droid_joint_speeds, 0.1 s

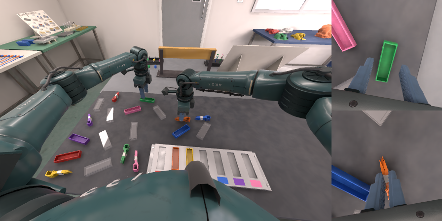R joints 92 3 -109 70 -81 73 -31, 497 29 28, 0 0 -100, 99 10 0, 8. L joints 79 30 -77 58 -103 91 116, 602 254 56, 0 1 -100, 100 0 0, 44. Torso joints 389. Base. Head 13 46. Camera 108 18 468, 68 16 -72, 22 -97 0

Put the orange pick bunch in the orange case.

[0.01, 0.00, 0.01, 0.01, 0.01, 0.01, 0.00, 1.00, 0.00, 0.00, 0.00, 0.00, 0.00, 0.00, 0.00, 0.60, 0.000, 0.000, 0.000, 0.00, 0.00, 0.00]
